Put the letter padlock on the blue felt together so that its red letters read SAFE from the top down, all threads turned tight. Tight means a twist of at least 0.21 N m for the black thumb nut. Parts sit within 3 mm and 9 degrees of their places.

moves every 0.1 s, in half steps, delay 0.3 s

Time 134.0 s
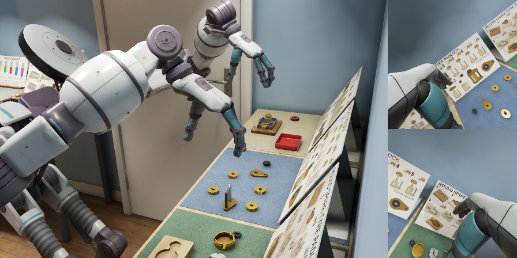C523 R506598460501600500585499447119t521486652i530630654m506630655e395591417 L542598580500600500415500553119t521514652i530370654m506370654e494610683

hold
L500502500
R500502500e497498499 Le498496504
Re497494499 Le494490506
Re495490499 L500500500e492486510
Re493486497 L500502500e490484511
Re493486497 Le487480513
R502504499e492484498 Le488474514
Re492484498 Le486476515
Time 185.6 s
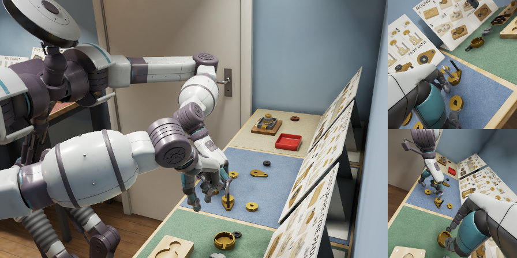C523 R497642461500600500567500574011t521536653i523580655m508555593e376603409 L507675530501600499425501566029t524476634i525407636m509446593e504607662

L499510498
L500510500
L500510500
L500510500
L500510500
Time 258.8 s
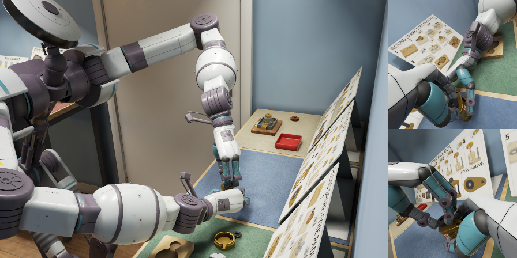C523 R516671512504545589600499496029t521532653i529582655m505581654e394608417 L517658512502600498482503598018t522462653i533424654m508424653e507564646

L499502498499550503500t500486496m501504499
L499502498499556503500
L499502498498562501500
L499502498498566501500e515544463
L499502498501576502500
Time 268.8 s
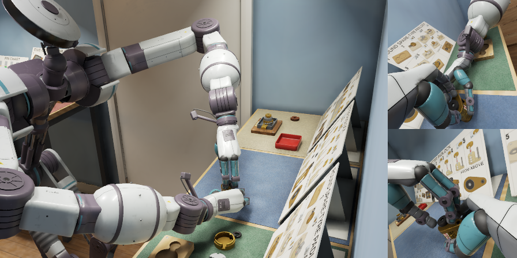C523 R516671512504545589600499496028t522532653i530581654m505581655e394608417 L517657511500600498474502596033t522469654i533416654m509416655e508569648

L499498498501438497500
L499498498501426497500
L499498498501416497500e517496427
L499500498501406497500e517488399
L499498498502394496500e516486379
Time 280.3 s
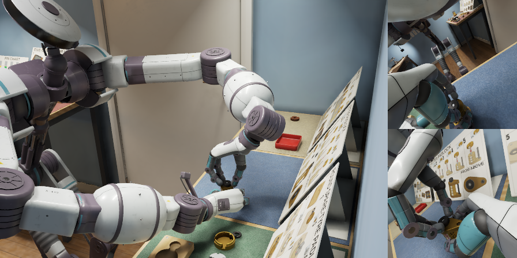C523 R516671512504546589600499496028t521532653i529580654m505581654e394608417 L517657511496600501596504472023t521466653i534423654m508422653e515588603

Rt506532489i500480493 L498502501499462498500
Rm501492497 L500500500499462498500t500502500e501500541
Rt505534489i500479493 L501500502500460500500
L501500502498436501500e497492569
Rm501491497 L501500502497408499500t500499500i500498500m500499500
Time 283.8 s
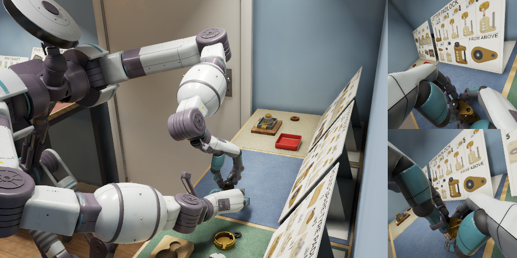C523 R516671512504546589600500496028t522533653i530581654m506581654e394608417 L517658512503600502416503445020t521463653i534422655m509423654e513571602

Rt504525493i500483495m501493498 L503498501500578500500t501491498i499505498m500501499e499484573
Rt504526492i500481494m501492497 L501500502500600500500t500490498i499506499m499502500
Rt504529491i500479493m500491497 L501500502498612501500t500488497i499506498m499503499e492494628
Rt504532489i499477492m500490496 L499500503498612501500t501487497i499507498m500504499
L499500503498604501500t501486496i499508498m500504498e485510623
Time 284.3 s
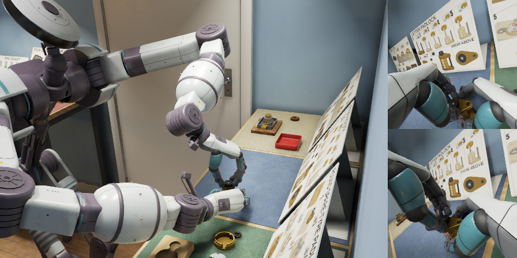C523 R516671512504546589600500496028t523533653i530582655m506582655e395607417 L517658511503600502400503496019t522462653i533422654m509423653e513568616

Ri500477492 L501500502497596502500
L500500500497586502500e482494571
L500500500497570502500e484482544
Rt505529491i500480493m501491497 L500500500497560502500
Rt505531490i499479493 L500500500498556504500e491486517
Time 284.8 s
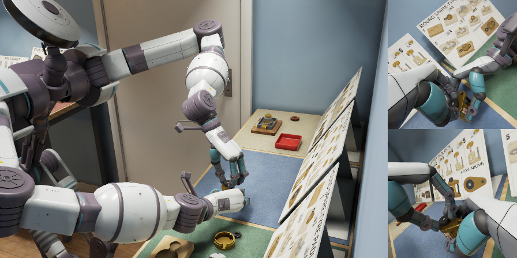C523 R516671512504546589600500496028t522533653i530581654m505581654e394607417 L517658511503600499436502577018t521461653i533422655m509423653e509568642

Rt505532489i499478492m501490496 L500500500499554503500
L499500498498550501500e500508504
L499500498498548501500e506538510
L500500500499546503500
L500500500501546502500
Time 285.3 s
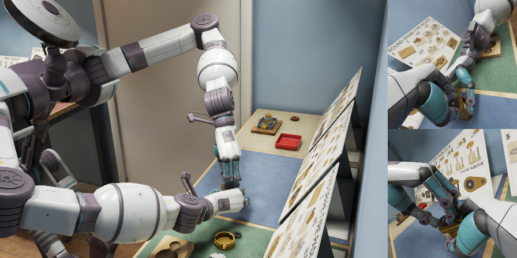C523 R516671512504546589600499496028t521533653i529581654m506581654e394608417 L517658511502600497487503599018t521461653i533422655m509423653e507565646

L500500500501552502500
L499500498500560500500
L499500498498564501500t500487496m500504499e515552470
L499500498501568502500
L497500499503582501500e519536430
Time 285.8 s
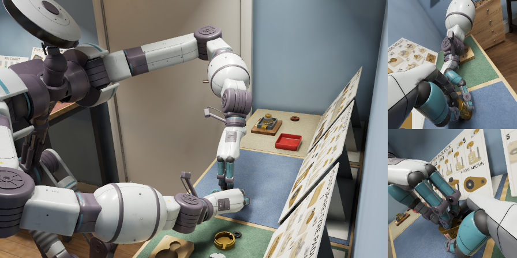C523 R516671512504546589600499496028t521532653i529580654m506581654e394608417 L517658511500600497529503596018t521461653i533422655m509423653e510579645

L497500499503596501500e519524407
L499500498503606501500
L499498498503610501500e514514378
L497500499504612500500e508504372
L497498499505612497500e500492379
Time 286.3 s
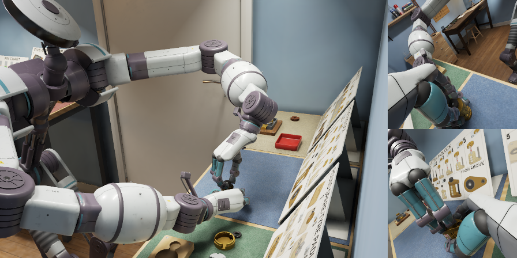C523 R516671512504546589600499496028t521532653i529580654m506581654e394608417 L517658511497600497589504546018t521462653i533422655m509423653e515588627

L497496499505594497500
Rt507534488i500480493m500491497 L500496500505570497500t500488497i500505498m500502499e494488431
L499496503505540497500t500495499i500502500m500501500
L499494503504512495500t499500500i500499500m500499500
L499494503502480496500t500500499
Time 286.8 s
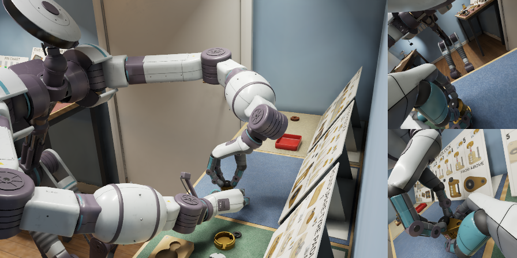C523 R516672512504546589600499496028t521532653i529580654m506581654e394608417 L517658511495600499592504460018t521462653i533423654m509424653e515589601

L501492502502454496500i500498500m500498500e503496536
L502496503501424497500t500499499i500498500m500498500e505500567
L502498503501400497500t500501500i500497500m500497500e503498598
L500500504500388500500t501504500i500494500m500495500
L500498504497386499500i500495500m500495501e491490626
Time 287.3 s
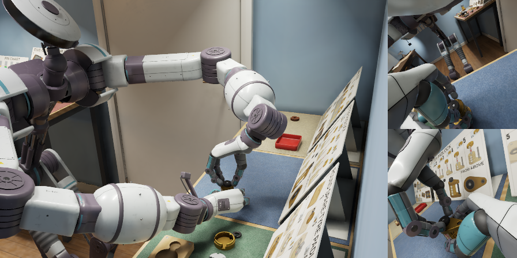C523 R516671512504546589600499496028t521532653i529580654m505581654e394608417 L517657511497600500599503485023t520465653i533421655m509422653e515588607

Rt506531490i500480494m501492498 L500502504497390499500t502504500m500496501
Rt506533489i500479493m501491497 L501498502497394499500t501501500e480476612
Rt506529491i500481494m501492497 L500498500496406500500e480468591
Rt505526493i499483495m501493498 L500496500495422499500t500499500
Rt505524493i499484495 L501500502496430498500m501499500e482456548
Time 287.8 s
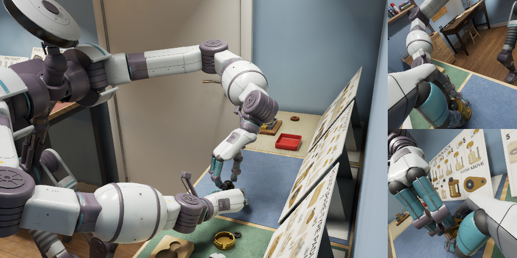C523 R516671512504546589600500496028t522533653i530581654m506581654e394608417 L517657511498600499566502575033t522470653i533416654m509416654e513585636

Rt505528491i499481494m500492497 L501498502496434498500
Rt506531490i500479493m500491497 L498498501497442499500m500499500e485442518
Rt505526492i500482494m500492497 L497500502499448498500
L498498501499450498500e491468505
L497498499499452498500e497502511
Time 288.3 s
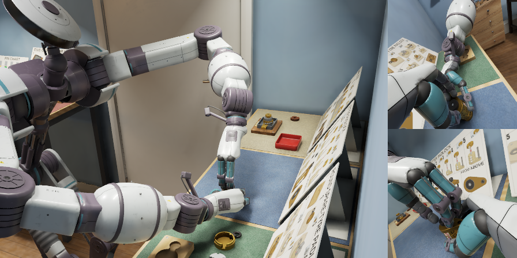C523 R516671512504546589600500496028t522533653i530581654m506581654e395608417 L517657511499600497508503600033t522469653i533416654m509415654e509572647

Rt505527492i499481494 L500498500499450498500
Rt505531490i499479493m501491497 L502498499498446497500
Rt505533489i499478492m501490496 L500498500498442497500
L499498498499442498500
L499498498501434497500
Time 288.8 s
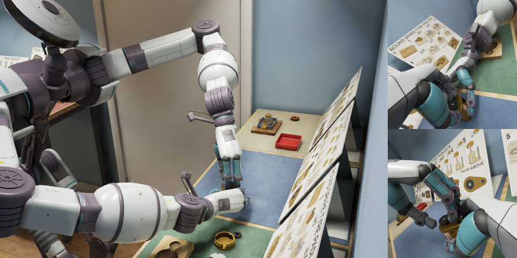C523 R516671512504546589600500496028t522533653i529581654m506581654e395607417 L517657511500600498462502593033t522469653i533416654m509415654e508570647

Ri500478493 L499498498501420497500e515498440
L499498498500408496500e517490415
L499496498500398496500e516484390
Rt505529491i500480494m500492497 L499500498502392496500
Rt505532489i500478493m501491497 L500500496503388498500e511498366
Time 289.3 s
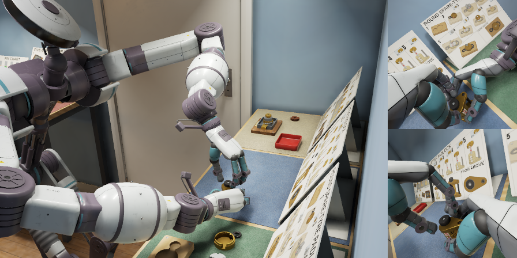C523 R516671512504546589600500496028t522533653i529581654m506581654e395607417 L517657512502600498408502540033t522469653i533416654m509415654e511571636

L500502496503394498500t500499500i500502500m500502500
L499502498504414495500t500495500i500505500m500505500e500508398
Rt505529491i500480494 L500502500505440497500t499492500e494492424
Rt505532489i500478492 L500498500503468498500t499492500i500505500m500504500
Lt500502500i500505500m500504500
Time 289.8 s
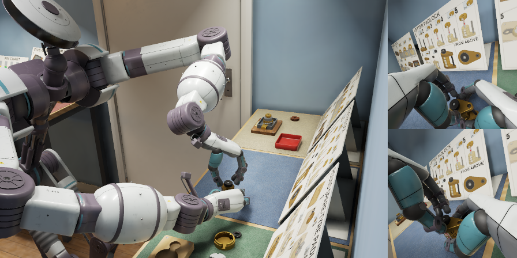C523 R516671512504545589600500496028t522533653i529581654m506581654e395608417 L517658511502600500409502458030t522468653i533418655m509417654e514572607

Rt504525492i500482494m500493497 Li501500500m500504500
Lt501496499i500501499m500501499
Rt505529491i499481494m500491497 Lt501488498i499504499m500502499
Rt505532490i499479493 Lt501484497i499506498m500503498
Rt504525493i499483495m500493498 L502500499500518500500t501487497
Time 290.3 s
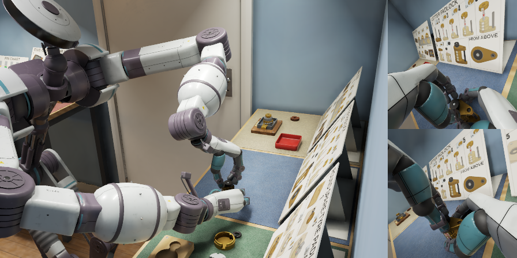C523 R516671512504546589600500496028t522532653i530581654m506581654e394608417 L517658512502600502416503446022t522465653i534421654m509423654e513571602

L502500499500542500500t501488497i499508498m500504499e500486535
Rt503523493i500483495 L501500502500570500500t501487497i499509498m500504499
Rt503523494 L501500502498594501500e498488599
Rt503525493i500482494m501492497 L501502502498610501500t502486496i499509497e494490622
Rt503523493m501493497 L501502502498614501500
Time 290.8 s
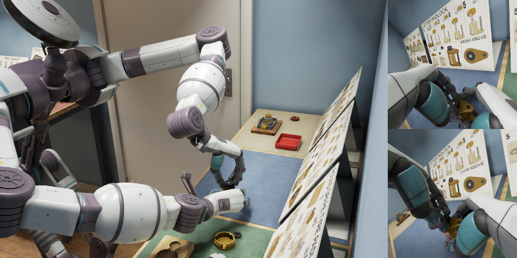C523 R516671512504546589600500496028t522533653i529582655m505581655e395607417 L518658511503600502404503472018t521462653i534421655m509424653e513569609

Rt504527492i500481494m501492497 L498502501498608501500e486510625
Rt505530490i500479493m501491496 L500502500497598502500
Rt505532489i500478492m501490496 L499502498497588502500e483498580
L499502498497574502500e484484551
L499500498497562502500
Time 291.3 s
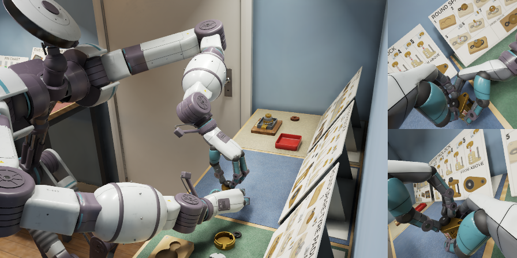C523 R516671512504546589600500496028t522533653i529581654m506581654e394607417 L518658511503600500422502563018t521462653i534422654m509425653e510569638

Rt505533489 L497500499497558502500e491486520
L500502500498556504500
L500500500499552503500
L499502498498548501500t500488497i498508498m500501500e505532509
L499502498498546501500t500489497
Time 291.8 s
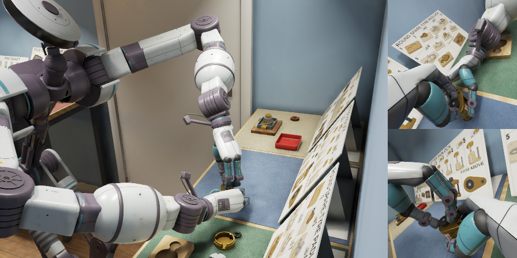C523 R516671512504546589600499496028t521532653i530580654m506581654e394608417 L517658511502600498471503596018t522462653i534422654m509425653e507564645

L498502501499546503500i499508498m500499500
L497500499501550502500t499487497i499509498m500501500
L497500499501558502500t499486496i499510497m500501499
L497500499501564502500t498486496m500502499
Rt507534488i499480493m500491497 L497502499501566502500e516548460
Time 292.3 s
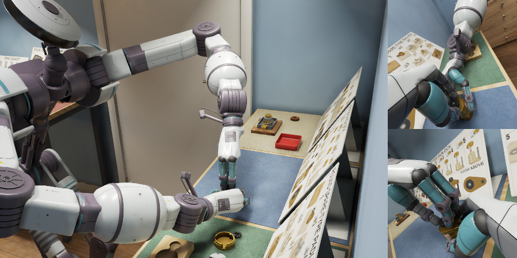C523 R516671512504546589600499496028t520532653i530580654m506581654e394608417 L517658511500600497520503598017t524461653i534421655m508426653e509574646

L497500499501578502500e518540440
L497500499501594502500e520534416
L497500499503604501500e518520394
L497500499503610501500
R498498501500500500500 L497498499500500500500e499500503
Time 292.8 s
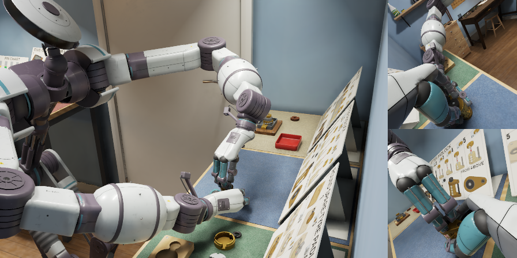C523 R516672512504546589600499496028t521531653i529580654m506580653e394608417 L517658511498600496574504567016t524461653i534422654m508426652e514587634

R497500499 L498502501t496486496m501500501
R499498505
hold
hold
hold
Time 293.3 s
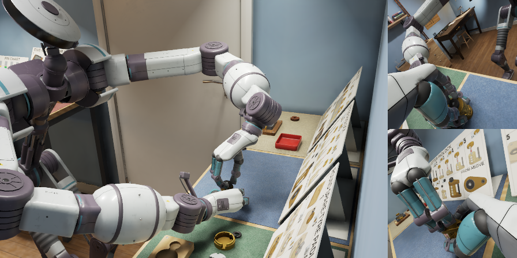C523 R516671514505546589600499495027t522532653i529579654m506580653e394608417 L517658512497600496585505552017t520461653i534422654m509425654e515588629

hold
L499500498503500498500t501493498i499504499m500501499
L500498496506496499500t500501500i500501500m500501500
L500496496504474500500i500499500m500499500
L499494498502450499500e493484546
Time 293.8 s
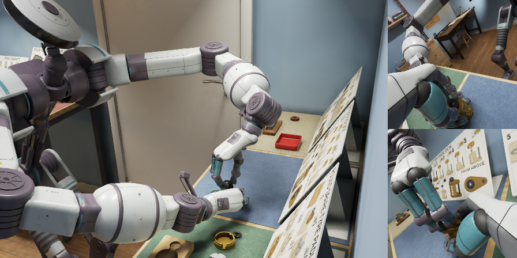C523 R516672513505546589600499495027t523532653i529579654m506580653e394608417 L517658511497600497585504552017t520462653i534423654m509425653e515588628

L499496503500432500500t500499500i500498500m500498500
Rt502533488m501493498 L499496503499420498500t501499500i500498500m500498500e482462571
L500496500497420499500t502503499i500495500m500494500
L497496499497432499500t502505499i500495500m500493500
L497504502497442499500t502504500m500494501e484454533
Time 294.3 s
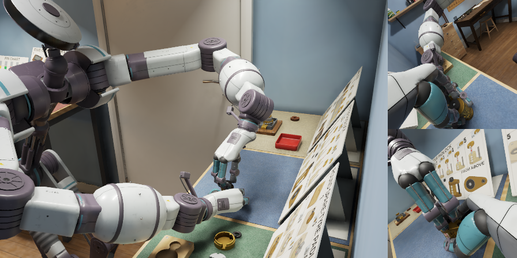C523 R516672513504546589600499496027t523533653i529580654m506580653e394608417 L518658511498600499552502585022t519465653i534421654m509423653e512583639

L500498500496448498500
L500498500499448498500
L500496500499450498500
L500498500499452498500m500499500e494476501
L500500500499452498500e500508507
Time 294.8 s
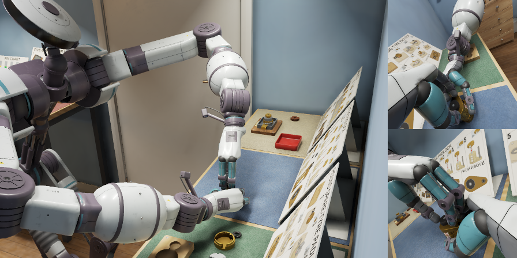C523 R516672513504546589600499496027t523533653i529580654m506581654e394608417 L518657510499600498495502600032t521469653i534416654m509416654e509570646

L500500500499450498500
L500502500501448497500
Rt501532489m500491498 L501498497501440497500
L501498497501432497500
L499498498499426498500e513504455
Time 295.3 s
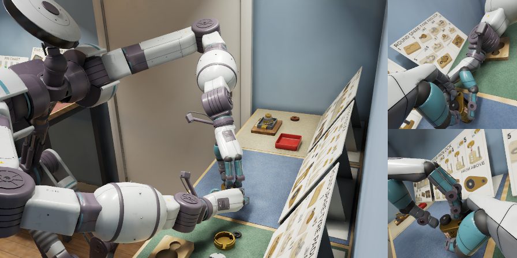C523 R516672513504546589600499496027t523534653i529580654m506581654e394608417 L518657511500600498450502587033t521469653i534416654m509415654e508569646

L500500500501416497500e514490426
L502500499501404497500
L498502497503394498500e515490377
L499502498503390498500
L499502498503404498500e505502383
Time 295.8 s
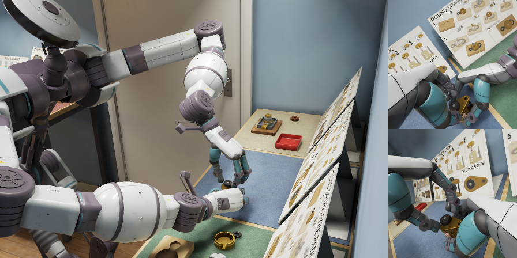C523 R516672513504546589600499496027t523534653i529580654m505581654e394608417 L518657511501600497407502536033t521469653i534416654m509415654e512569632

L497506499503424498500
L500502500505454497500
L500502500
hold
Rt500532489
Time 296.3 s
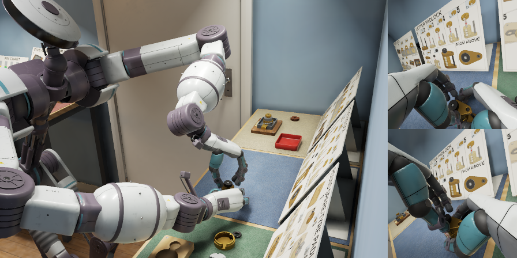C523 R516672513504546589600499496027t523534653i529580654m505581654e395608417 L518658511502600499408502462033t521469653i534416654m509415654e513571608

hold
L500500500
L499502503502500499500t500499500m500501500
Lt500496500i499503500m500504500
Lt500495500m500505500
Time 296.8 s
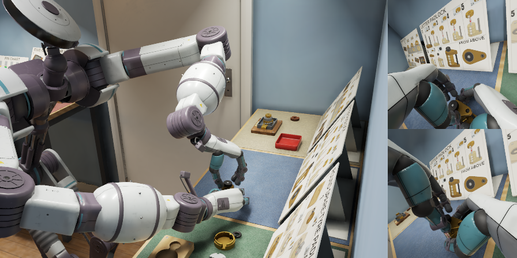C523 R516672513504546589600499496027t522533653i529580654m505581654e394608417 L518658511503600501408503461033t521469653i534416654m509415654e513571607

Li500503500m500505500
Lt500501500i500503500m500505500
Li500503501m500505500
Li500503501m500505500
Li500504500m500505500
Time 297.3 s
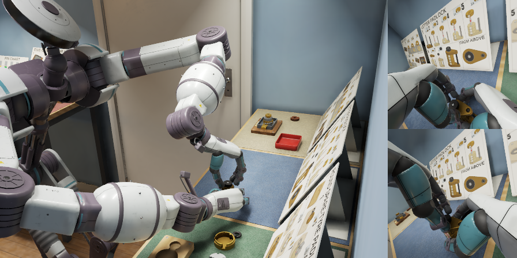C523 R516672513504546589600499495027t522533653i529580654m505581654e394607417 L518658511503600502408504461025t521466653i534419654m509421654e513571606

Li500506500m500505500
Li500506500m501500500
Li500506500
Lt500495499i500502499m500502499
Lt501484496i499507497m499509496
